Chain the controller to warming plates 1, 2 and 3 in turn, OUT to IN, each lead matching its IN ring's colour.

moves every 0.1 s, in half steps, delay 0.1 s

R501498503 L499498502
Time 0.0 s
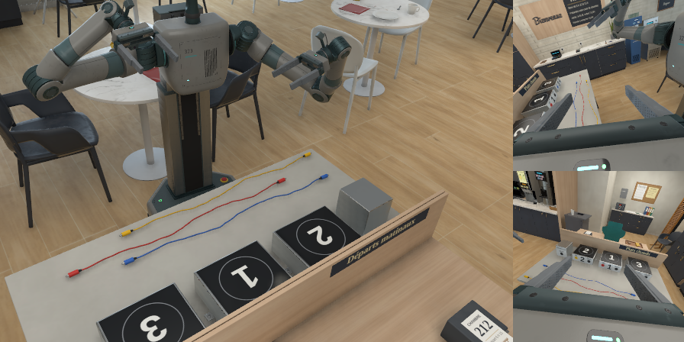C538 R422657588566536435430498428128e317682602 L525691634416532456457510590128e580739713

B501496501
B503486504
B507472508
B510459512
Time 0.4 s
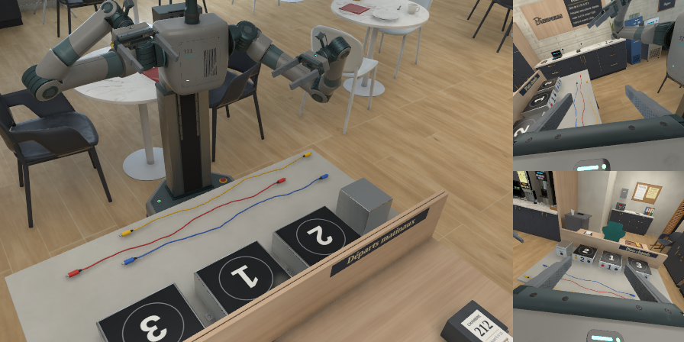C538 R422656585567536435431497428128e314682597 L524691633416531455456510589128e576739711

B513448514
B514441516
R495498502 B515437518
B515438518
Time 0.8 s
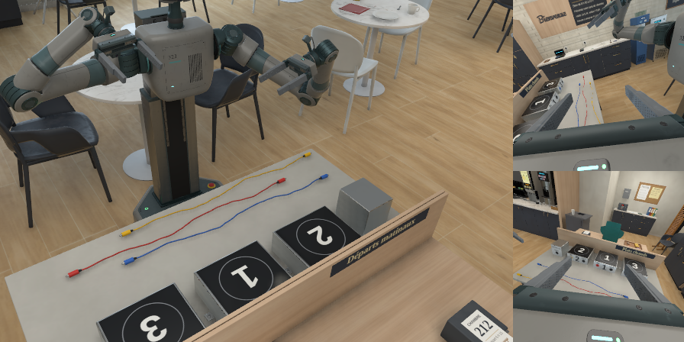C538 R409657567570536438434498425128e303682576 L509691619419532451452510587128e560739701

B515442517
B513449514
B510459512
B507471508
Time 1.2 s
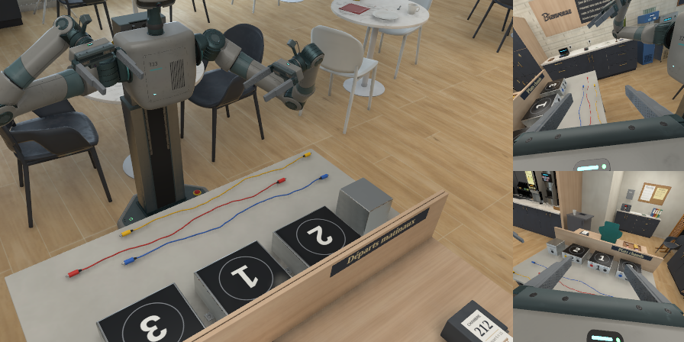C538 R400657552572536441437498422128e295682559 L498691608421532448448510585128e547739693

B503486504
hold
hold
hold
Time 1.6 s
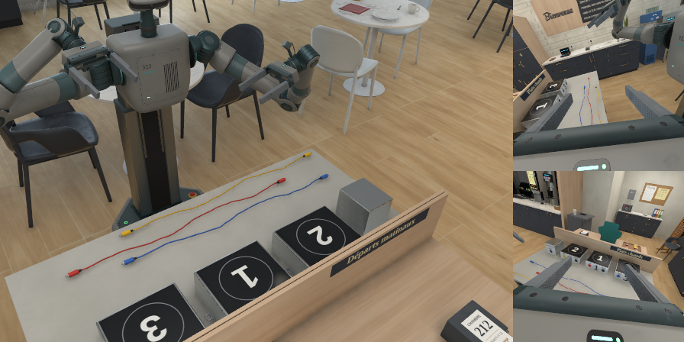C538 R399656549573536442438498421128e293682552 L496691606421532447448510585128e542739690

hold
hold
hold
L500498504
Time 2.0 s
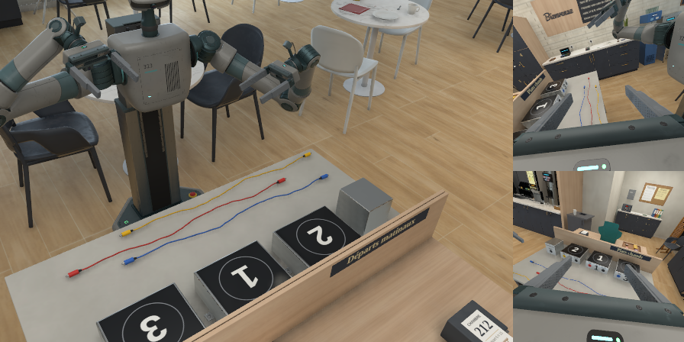C538 R398657549573536442438498421128e292682552 L496691606421532447448510585128e542739690

hold
hold
hold
hold
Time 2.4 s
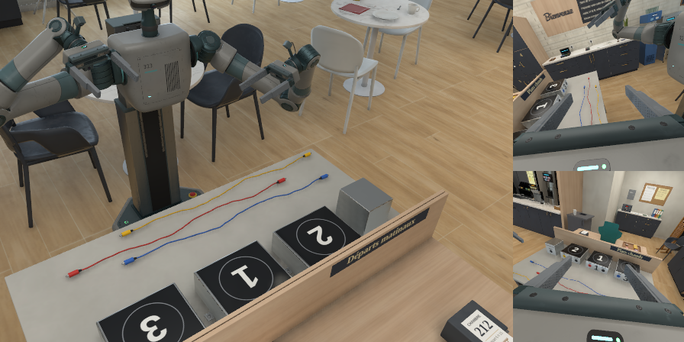C538 R399656549573536442438498421128e292682552 L496691606421532447447510585128e542739690

R497502485502504501460 L501502485502494501460
R495508468503508499460 L506504467503486504460
R490516442505514498460 L513510441506474506460
R487522423507520499460 L521514423508466507468
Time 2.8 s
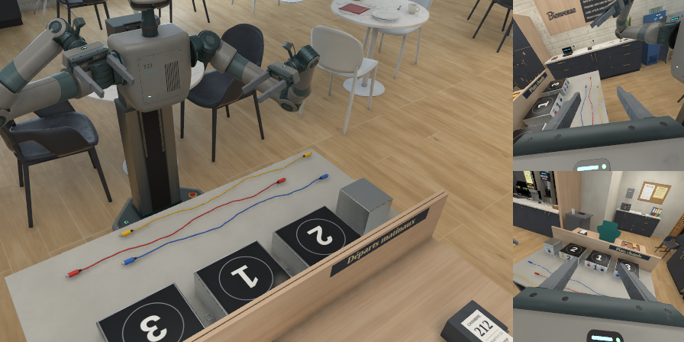C538 R398657546571537441437499423088e292682552 L497691603423532445444508582088e542739689

R484530407509524500468 L529518409510458507500
R483538397509528500500 L535522401510454510500
R480544394510530499500 L542526397510452510500
R479548396510530499500 L547528400512450511500e488512480
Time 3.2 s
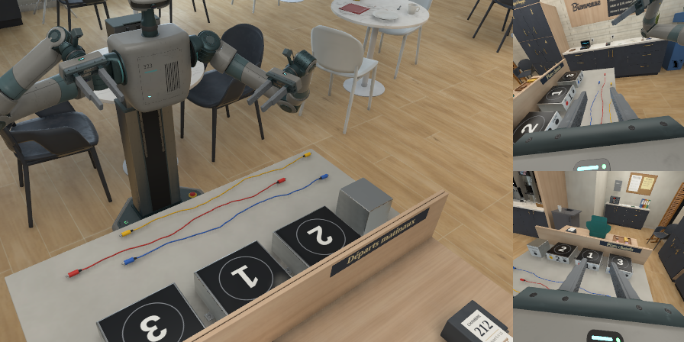C538 R396662531564540434427502431056e290686553 L501695589435532431427501569056e542739688

R478552397510530499500 L551530405512448511500
R478554402510530499500 L555532411512448511500
R477558404510530499500 L558536418510448510500
R476560410509530500500 L561538424510448510500
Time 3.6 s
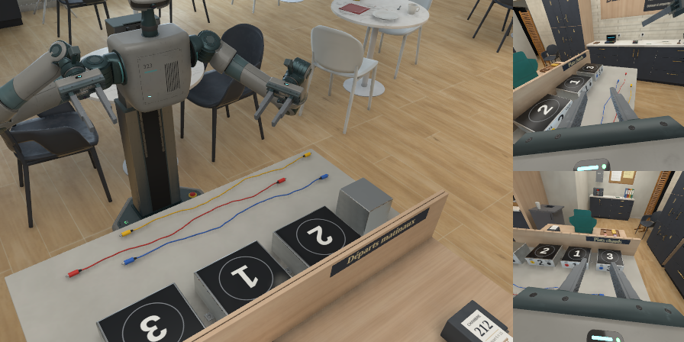C538 R393671514553544427417507444056e290690553 L509700573454534418412492547056e540741685

R477566417511530501500 L563540429510448510500
R474570427511530501500 L564540437512448511500
R473574440510532499500 L564542444512448511500
R470578454510532499500 L566542449512448511500
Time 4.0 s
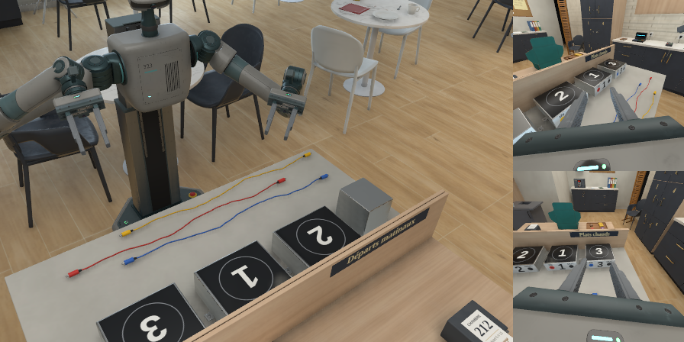C538 R389683499539549422409510461056e291695553 L521707561478538410403483516056e538742681

R468582467510530499500 L566544458510448510500
R466582475512530499500e500520500 L566546465510450510500
R465580481511530501500e500514500 L567550473512450511500
R463578485511530501500e505516498 L564550478512450511500
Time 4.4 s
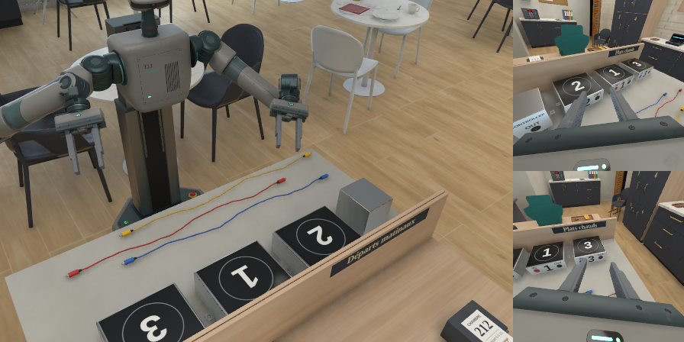C538 R384697494526554420403513477056e291698553 L531715554501543410403477488056e535745676

R464576487511530501500 L562550486512448511500
R465576486512530499500 L558552493513448509500
R466572479510530499500 L556554501513448509500
R468568471510530499500 L554554504513450509500
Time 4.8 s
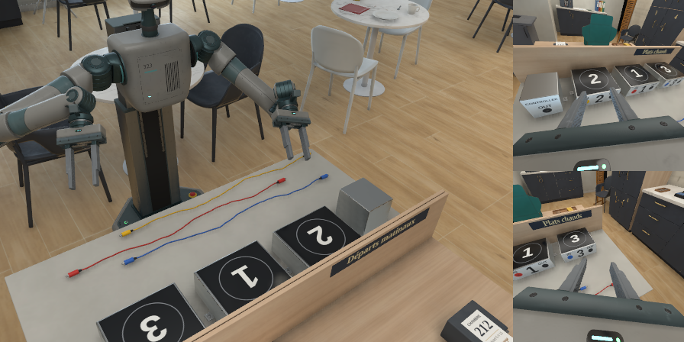C538 R379707492515558420401514492056e291700553 L540722552520549415411474464056e532746672

R471566466510530499500 L551556511512450511500
R471564466511530501500 L546554516512450511500e479508471
R474564468511530501500 L540556524512450511500e496492482
R473564470511530501500 L537554529512448511500e513474489
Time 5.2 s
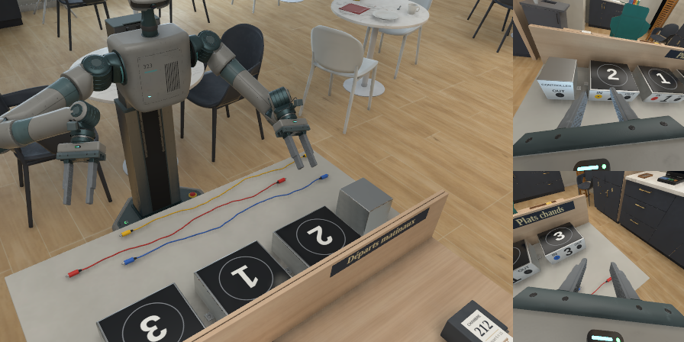C538 R374720485500563423402514511056e295705551 L548733553540557429428472437056e528748667

R474562472510530499500 L532554533512448511500e523462494
R476562473510530499500 L527552538512450511500e524456493
R477562476510528499500 L520552543513450509500e524454490
R477562479512528499500 L514552546512450511500e519454485
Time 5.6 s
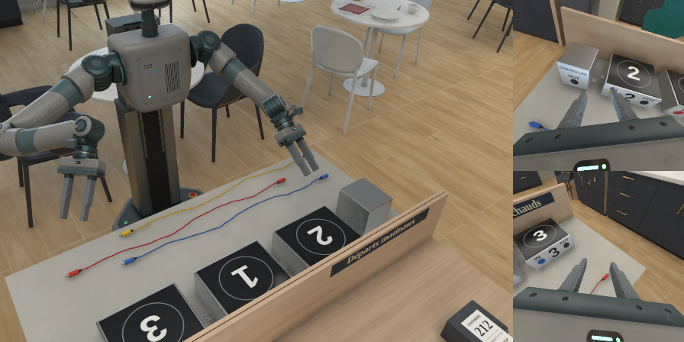C538 R370729481490567427404514526056e298708550 L552740558553564444447473420056e531744666

R478562481512530499500 L507552549512450511500e517454482
R480560482512530499500 L504552552512450511500e513454480
R481560485511530501500e535512485 L496550554514450512500e509456475
R483560486509530500500e531502485 L488548555514450512500e504456471
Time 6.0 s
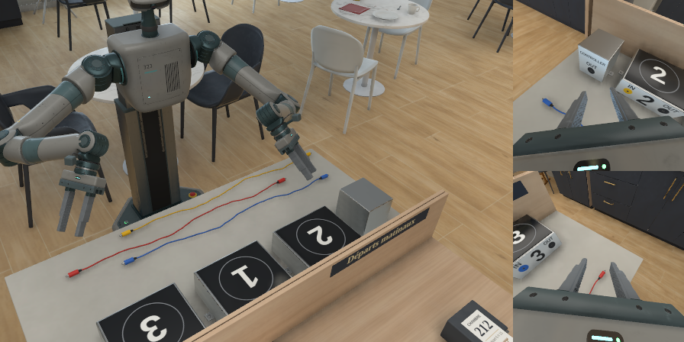C538 R367739477479572434410512542056e303712548 L553749565562570464473476407056e534737665

R483558489509530500500e531494485 L481546556514450512500e501460469
R485558490510530499500e532494483 L473546558512450511500e497460467
R486558492512530499500e534492484 L467544557512450511500e503442465
R488558493512528499500e536494483 L460542558512450511500e512414465
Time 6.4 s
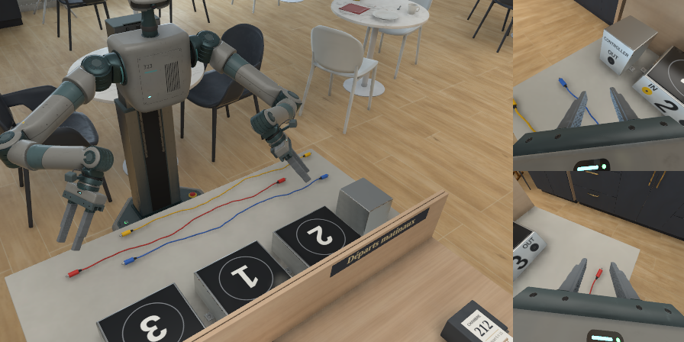C538 R364749475469576443418509556056e307712546 L550757573564576486501482402056e535730660

R490556497510528499500e541502483 L455540558514450512500e512396461
R492556498510528499500e541504483 L450536559513450514500e505396457
R494554499510530499500e545502483 L442534557513448514500e493410453
R496552500510530499500e548506483 L437532554511448513500e484426453
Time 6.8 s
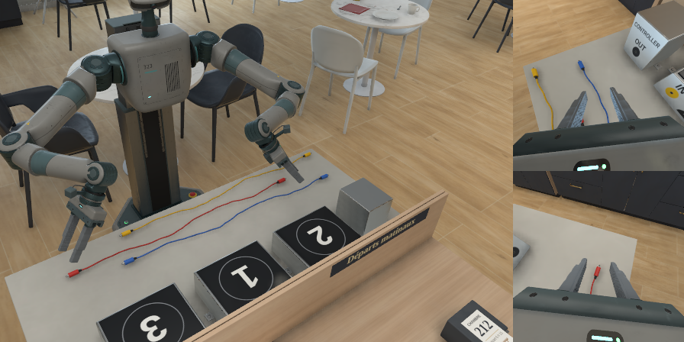C538 R363760473460579454429505571056e314711543 L542764583559580511531490405056e536712653

R497548501509528500500 L436528547512452511500e477446454
R501542503509522500500 L440524540510458510500e475462457
R501532503507518499500 L450516530507468508500e480474469
R503522504504512500500 L461512522505478507500e484484475
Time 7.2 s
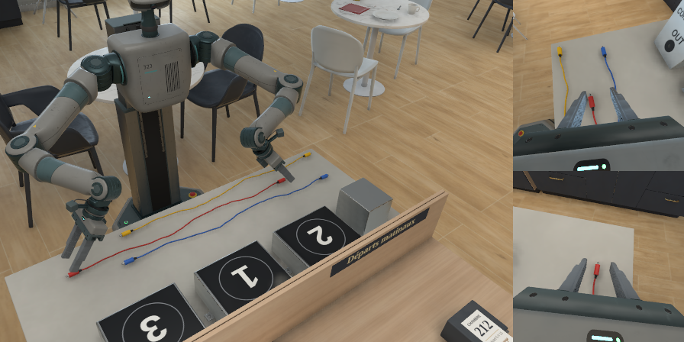C538 R362768473454582465440501580056e320713541 L532769589550581529553498415056e533705647

L476506514503486504500e490490485
R501504503500504500500
hold
R501498503
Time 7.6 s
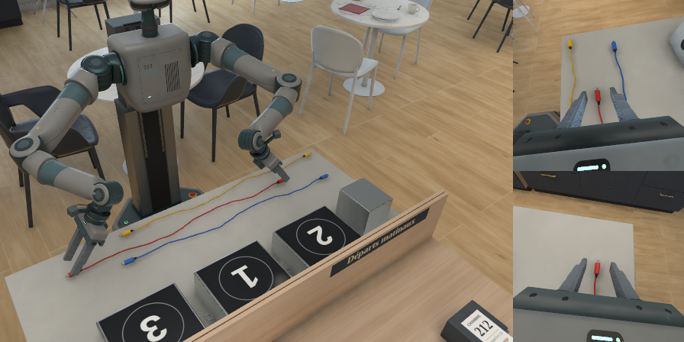C538 R362770473453582467443500582056e322714541 L529770591547582533558500419056e532703645

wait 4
R500494504 L502498505
hold
hold
hold
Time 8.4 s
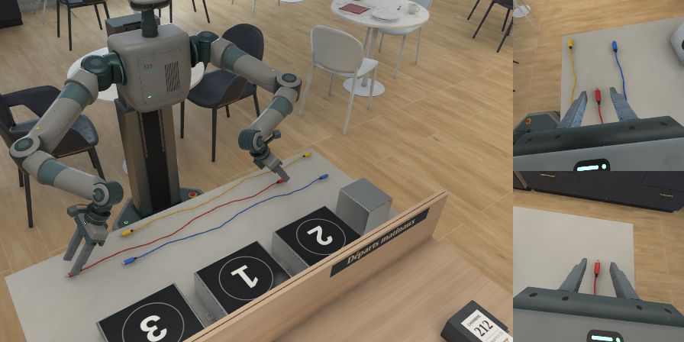C538 R362770473453582467443500582056e322714541 L529770591547582533558500419056e533703646

hold
R503508504500498500467 L499508506500500500467
R504518505 L498520508e497498496
R504530505 L500532509e497494496
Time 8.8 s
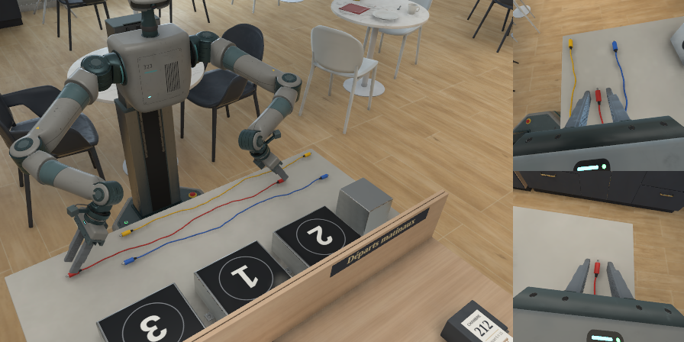C538 R363771473453582467442500582023e322714541 L529771591547582533558500419023e533704646

R503536504 L501536507e494488490
R501530503 L500532504e495486493
R501522503 L500524504e494484490
R501512503 Le494490490
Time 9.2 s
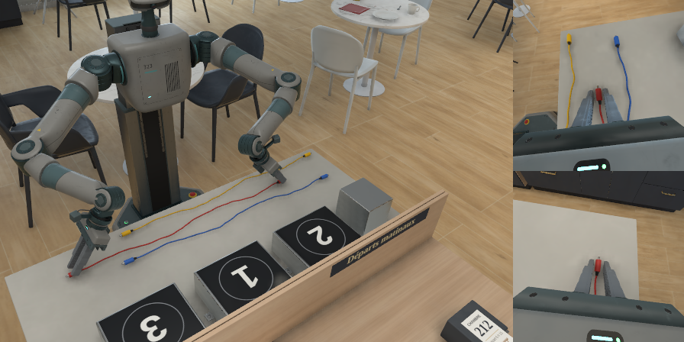C538 R363776473453582467442500581023e322716541 L529776592547582534558500419023e532701645

hold
L499500502
R501498503500500500477 L499498502499500502477
hold
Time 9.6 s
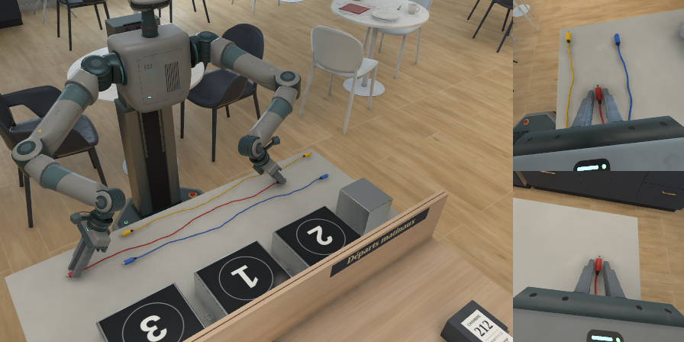C538 R363777473453582467442500581023e322717542 L529777592547582534558500419023e532700644

L501498503
hold
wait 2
R510480494 L508484493e491482486
R521466486498496499500 L517468482500502500500e489458483
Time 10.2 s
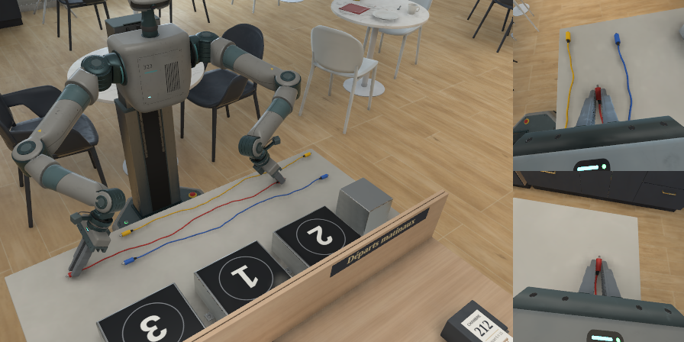C538 R363777473453582467442500581013e323717541 L529777592546582533558500419013e532700645

R537452477498486499500 L528454470500512500500e488434480
R552450476498474499500 L535450464500526500500e492428489
R571446477500462500500 L545448458498538499500e497434496
R591446483500456500500 L553446456498546499500
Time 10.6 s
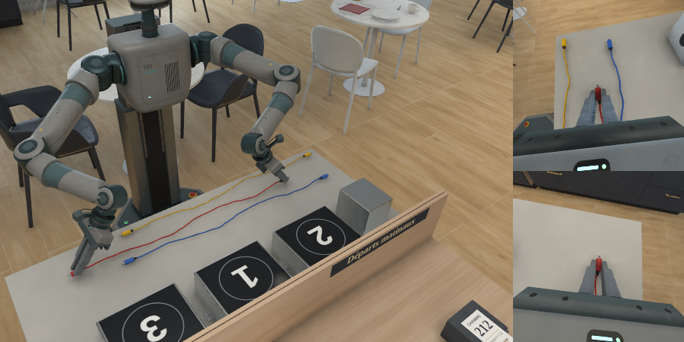C538 R369771470457582463436500576013e326714540 L533771587549582530552501415013e531689643

R612446494498452499500 L560450455498548499500
R630452504498452499500 L564452457500550500500
R642458515498452499500 L564460462500548500500
R644466523500454500500 L563466468500546500500
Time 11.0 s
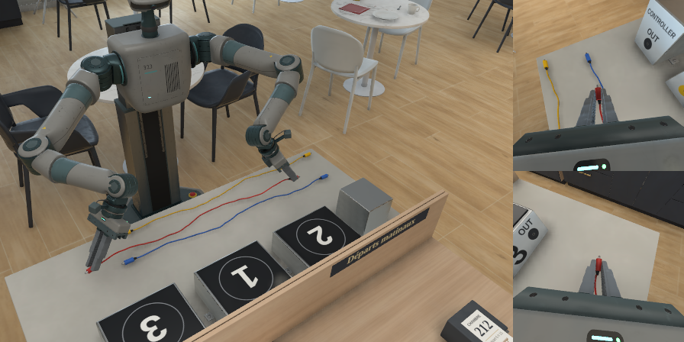C538 R384764468466582454420501560013e331712538 L541764580554582518531500405013e533684645

R646472533498456499500 L560474473498544499500
R645478539498458499500 L558480477498542499500e528498540
R645484544498460499500 L556486480498540499500e528504540
R645488546500462500500 L554490484500538500500
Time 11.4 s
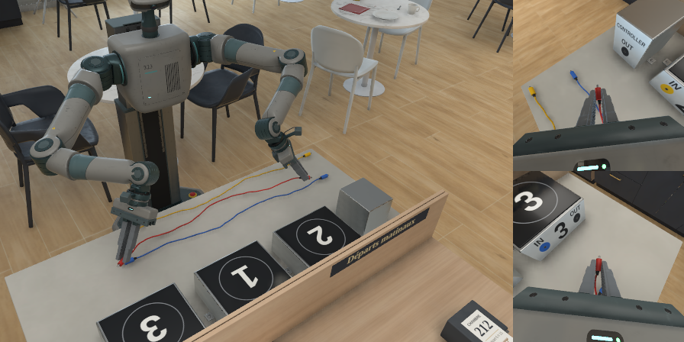C538 R409759474480582446407501536013e344711537 L552759575557582503504500400013e538681653

R645494551500462500500 L552494487500538500500
R644498553500462500500 L551498489500538500500
R642500554501462498500 L550502491498538499500
R642504554501462498500 L548504492498540499500
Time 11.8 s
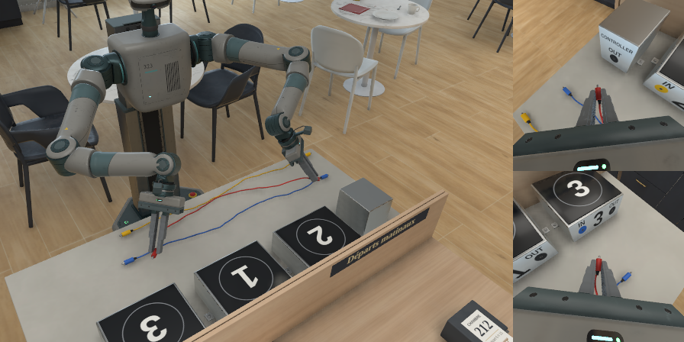C538 R430758480489582443402501519013e353711536 L560759573557582492486500401013e541681658

R642508554501460498500 L548508492500540500500
R641512555498458499500e583504511 L547512489500542500500
R640516553498456499500 L548518487500544500500
R637520549499452497500 L546520486498548499500
